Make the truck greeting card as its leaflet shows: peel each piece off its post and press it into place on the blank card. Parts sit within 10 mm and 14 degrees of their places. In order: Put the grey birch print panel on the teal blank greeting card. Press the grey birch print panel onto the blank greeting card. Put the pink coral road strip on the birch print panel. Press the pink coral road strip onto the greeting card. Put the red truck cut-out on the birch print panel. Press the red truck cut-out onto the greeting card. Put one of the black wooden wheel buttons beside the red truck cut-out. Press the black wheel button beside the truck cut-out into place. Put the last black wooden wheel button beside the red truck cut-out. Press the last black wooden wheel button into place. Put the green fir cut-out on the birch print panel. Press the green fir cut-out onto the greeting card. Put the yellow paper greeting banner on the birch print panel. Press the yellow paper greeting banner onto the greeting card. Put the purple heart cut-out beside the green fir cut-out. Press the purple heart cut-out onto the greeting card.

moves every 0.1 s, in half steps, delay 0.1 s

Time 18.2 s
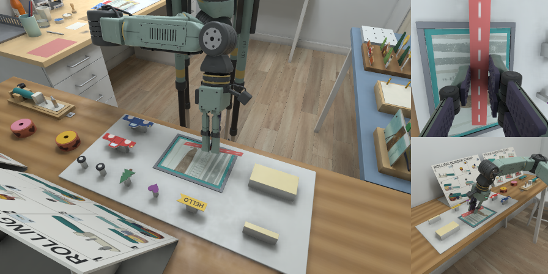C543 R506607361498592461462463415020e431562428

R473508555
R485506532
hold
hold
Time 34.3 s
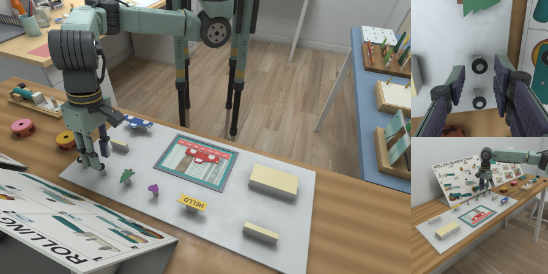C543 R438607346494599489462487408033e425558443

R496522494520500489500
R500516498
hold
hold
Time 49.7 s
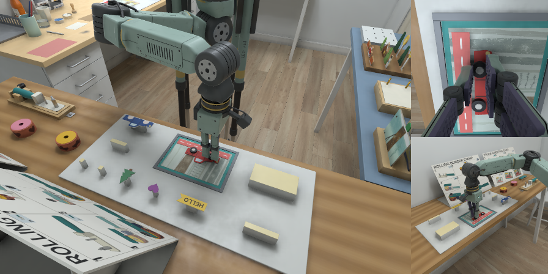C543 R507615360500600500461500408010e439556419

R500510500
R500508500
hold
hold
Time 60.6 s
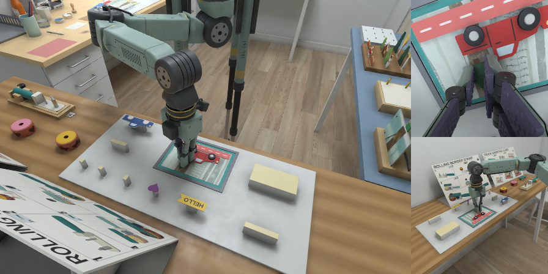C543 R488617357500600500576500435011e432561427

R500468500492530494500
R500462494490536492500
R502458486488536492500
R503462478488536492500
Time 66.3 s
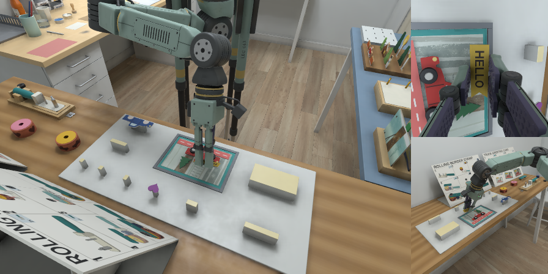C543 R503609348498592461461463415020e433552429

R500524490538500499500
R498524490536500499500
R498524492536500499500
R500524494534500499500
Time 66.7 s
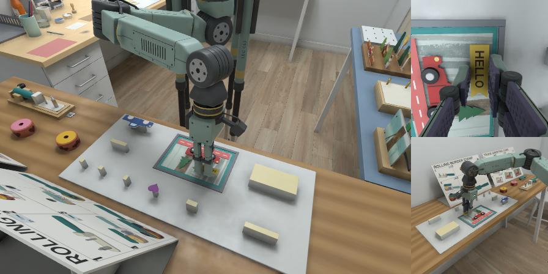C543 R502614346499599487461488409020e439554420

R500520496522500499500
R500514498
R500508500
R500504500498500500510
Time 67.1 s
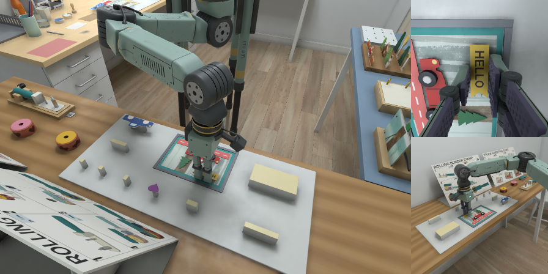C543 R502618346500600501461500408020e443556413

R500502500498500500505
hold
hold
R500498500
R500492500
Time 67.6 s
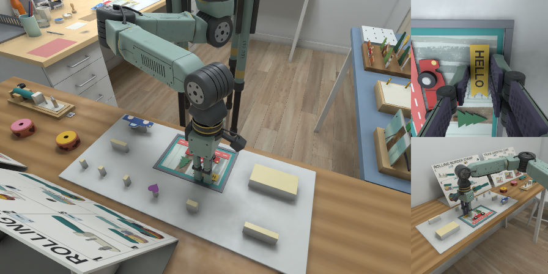C543 R503618346500600500461500408025e443557414

R500486500
R500486500
R502492500502500500484
hold
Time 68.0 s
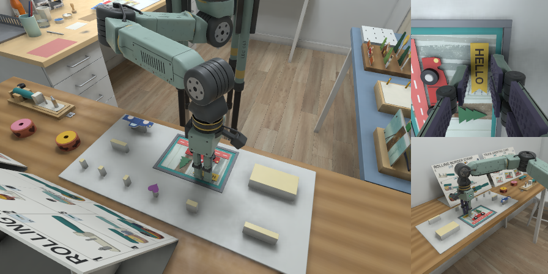C543 R503616346500600499461499408025e443556414

R500504500500500500500
R500508500
R500510500
R500510500
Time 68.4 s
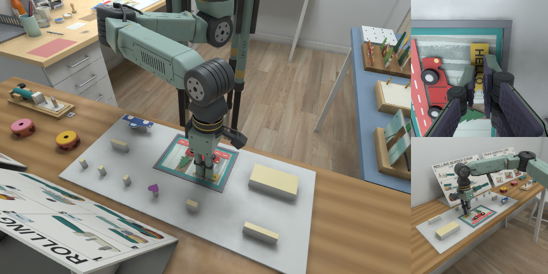C543 R503616346500600500461500408008e443556414

R500508500
R500506500
R500504500
R500500500
R500496500
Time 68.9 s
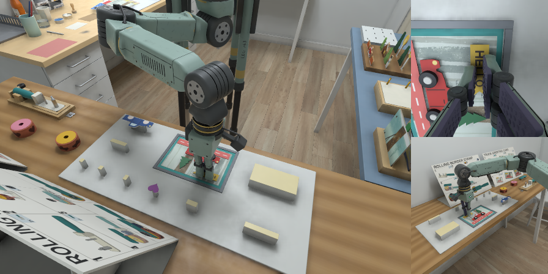C543 R503618346500600500461500408008e443556414

R500500500
R500504500
R500506500
hold
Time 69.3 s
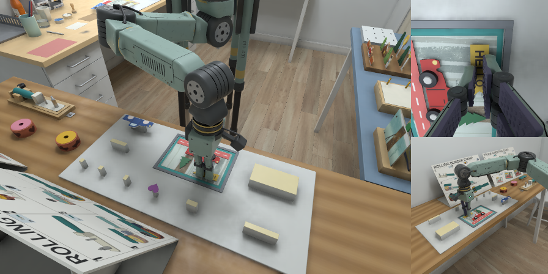C543 R503618346500600500461500408008e443556414

hold
R500500500500500500506
R500494500
R500484500
R500472500500500500525
R494458498494500502500
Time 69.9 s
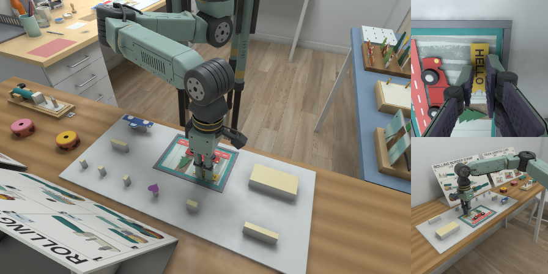C543 R503615346500600500461500408015e443556414

R486446494488500502500
R466444489480500505500
R445454479476500507500
R431470474474500507500
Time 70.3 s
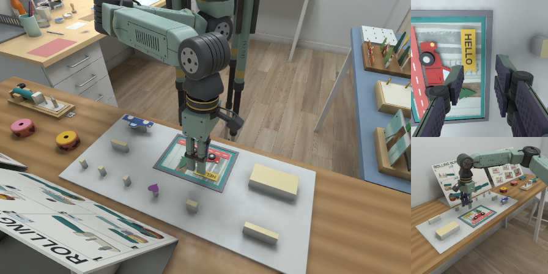C543 R498605344497599489461489409036e441550418

R425482470472500507500
R427494472474500507500
R429500474474500505500
R441502478478500505500
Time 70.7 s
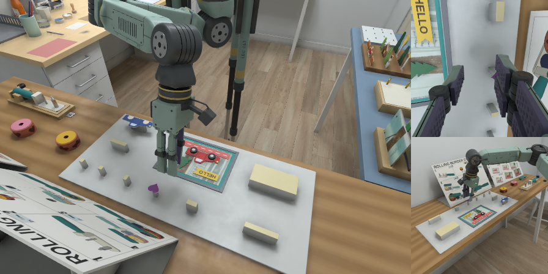C543 R482601338492595470462469413036e435549428

R456502483482500504500
R478502491
hold
hold
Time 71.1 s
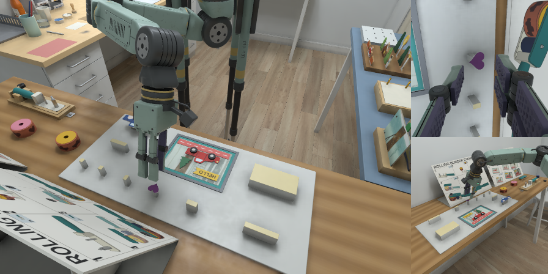C543 R474602335490591460463460416036e430551434

hold
R498510492514500498500
R496520484530500493500
R498526482538500491500
R498526486536500491500
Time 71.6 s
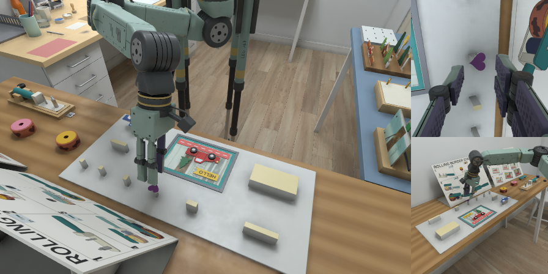C543 R474604333493595470462470412036e433552429

R498524488536500491500
R498526490534500493500
R500522494520500495500
R500516498
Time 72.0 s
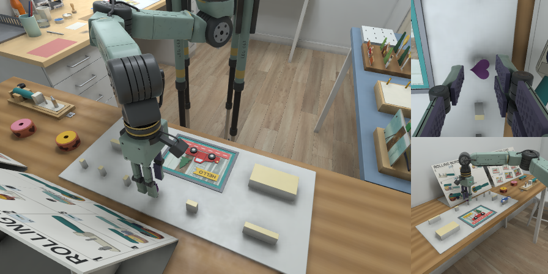C543 R473609330499600497461497408036e441555416

hold
hold
hold
R500500500500500500483
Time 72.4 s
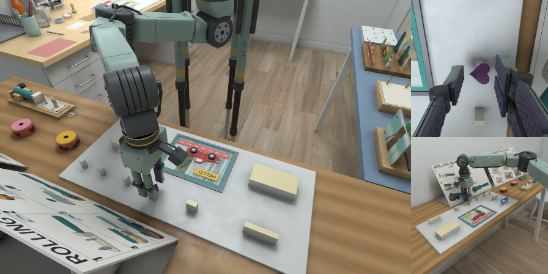C543 R473611330500600500461500408036e442556415

hold
hold
hold
hold
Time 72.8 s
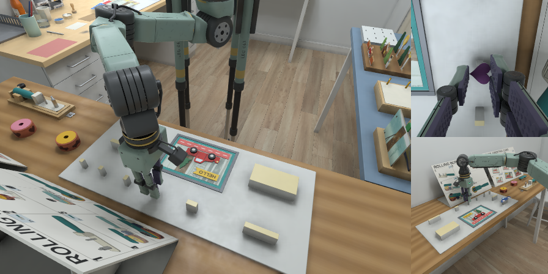C543 R473611330500600500461500408023e442556415

hold
R500500500500500500495
R500494500
R500484500498500500500
R502468510492500502500
R507460524484500504500
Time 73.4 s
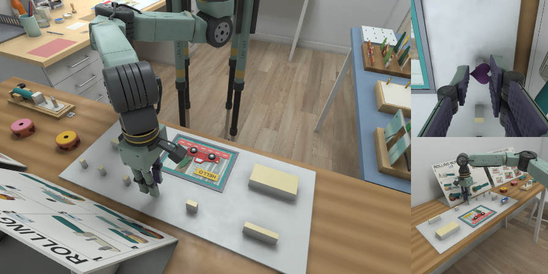C543 R473609330500600499461499408023e442556415

R511470554476500507500
R516490580470500507500
R520510592468500507500e441496604
R520522592470500507500e451504597
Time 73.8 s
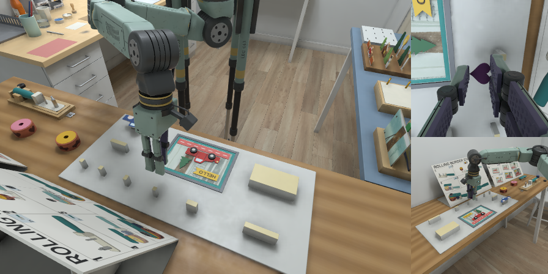C543 R476604343494598479462478410023e433550430

R518524574474500505500
R513518554482500502500
R507510530490500500500
hold
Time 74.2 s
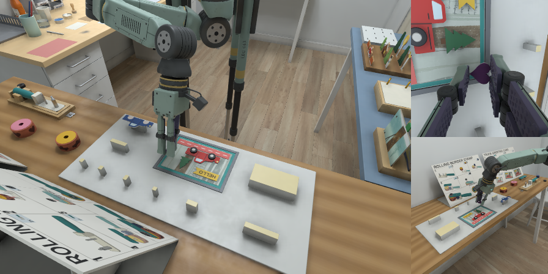C543 R480608358491592462463461415023e425551447

hold
hold
R498510496516500498500
R498520492530500493500
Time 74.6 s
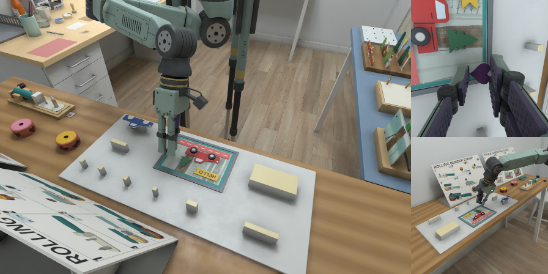C543 R480609358491592463463462415023e425551449

R498524488536500491500
R498524492534500493500
R498522494534500493500
R498522494532500493500
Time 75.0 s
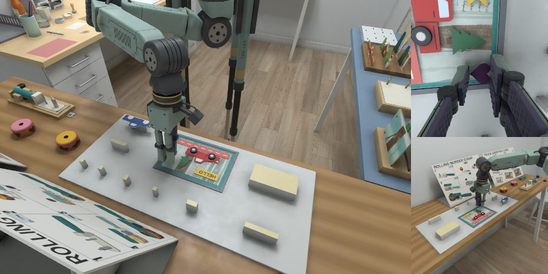C543 R479614356497599488461488409023e428553438

R500520494520500495500
R500516498
R500508500
R500504500500500500510
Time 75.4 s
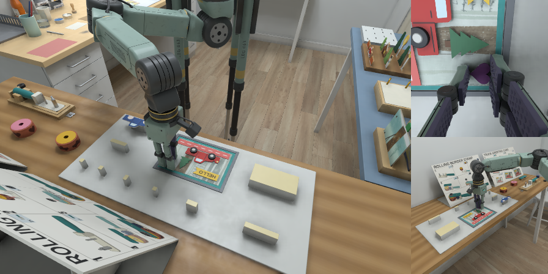C543 R479618355500600500461500408023e431555431

R500502500500500500506
hold
hold
R500498500
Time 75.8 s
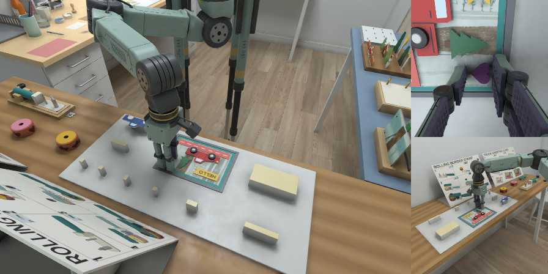C543 R479618355500600500461500408029e431556432

R500494500
R500488500
R500486500
R500490498500500500480
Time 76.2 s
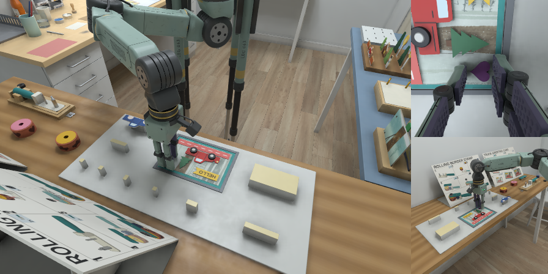C543 R479616355500600500461500408029e431555432

R500498498
R500504500
R500508500
R500510500
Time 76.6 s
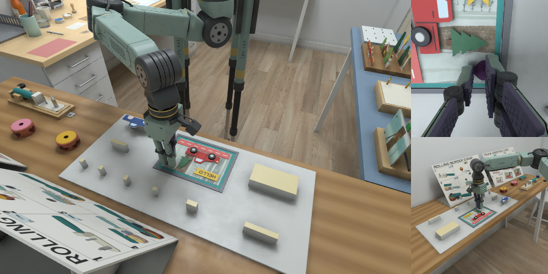C543 R479616355500600500461500408009e431555432

R500510500
R500508500
hold
hold
R500500500
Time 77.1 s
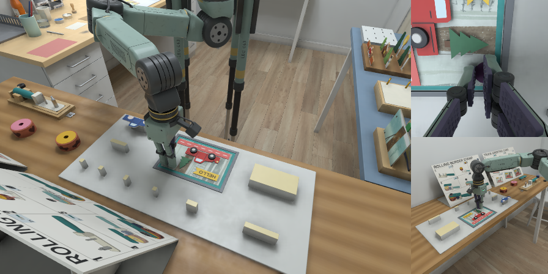C543 R479618355500600500461500408008e431555431

R500496500
R500500500
R500506500
hold
hold
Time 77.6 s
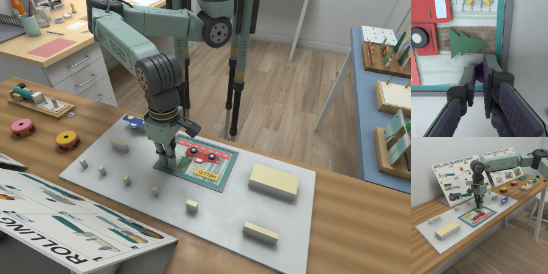C543 R479618355500600500461500408008e431555431

R500500500500500500505
R500494500
R500484500
R502470500500500500540
R508454502494500500540
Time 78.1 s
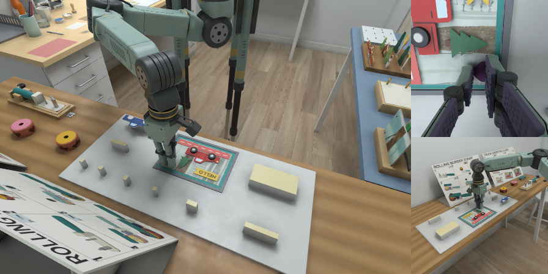C543 R479616355500600500461500408013e431555432

R516442504488500500540
R534436505482500500540
R552434507476500499540
R566442506474500499540
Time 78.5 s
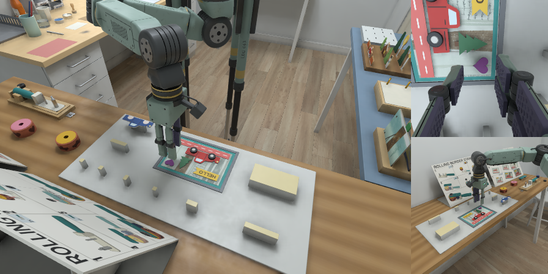C543 R483604356500600492461492408041e431549434

R570448508474500501540e508476504
R572454508476500501500e506500488
R570458506476500499500e506508482
R558466504478500499500
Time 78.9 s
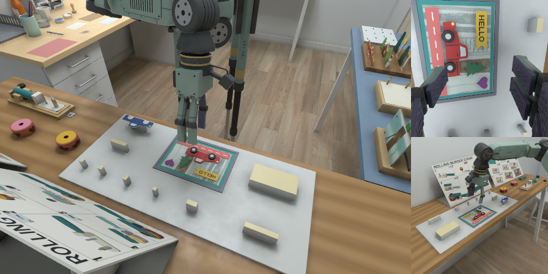C543 R498592357499596472461474412077e432544435

R542476505484498498500
R524486501
R506496500498500500500
hold
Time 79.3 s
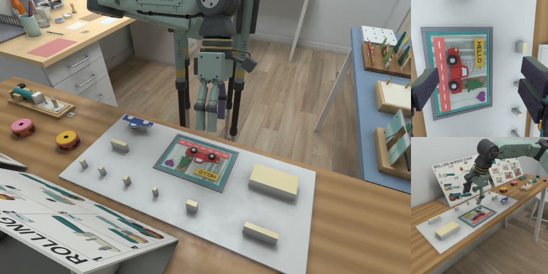C543 R507587358500592461462464415090e434543433

hold
hold
hold
hold
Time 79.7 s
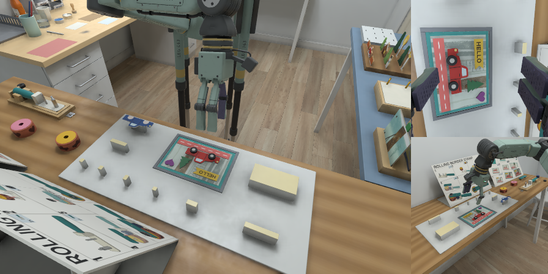C543 R507587358499592461461464415090e434543433

hold
hold
hold
hold
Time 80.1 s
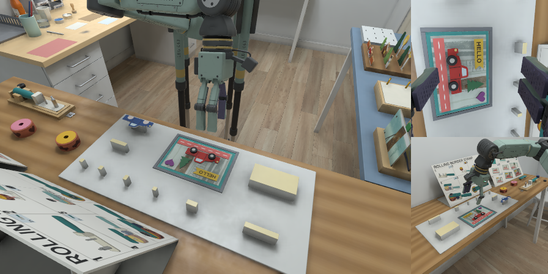C543 R507587358500592461461464415090e434543433

done
